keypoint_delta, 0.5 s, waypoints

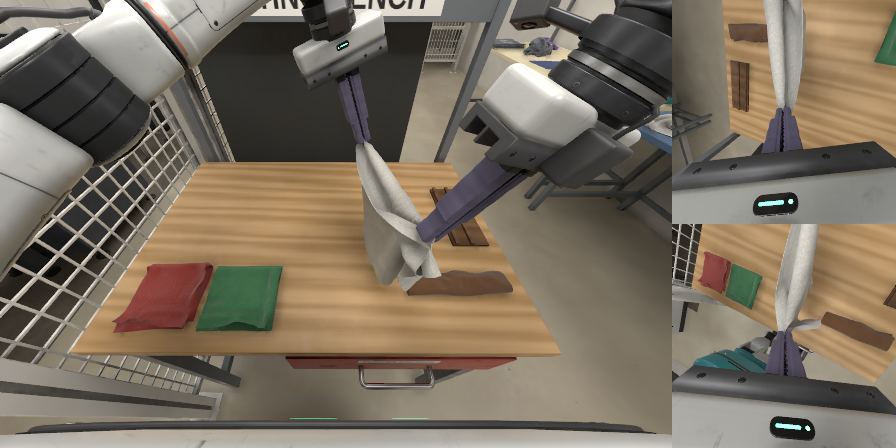R 121 217 181, -35 94 6, 91 32 26, 3. L 50 214 422, 32 95 6, -90 32 -28, 2. Base. Head 0 49. Camera 1373, 0 75 66, 100 0 0

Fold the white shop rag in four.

R492493479489494497498500486 L542498498518494517510495504 B500500500 E500500
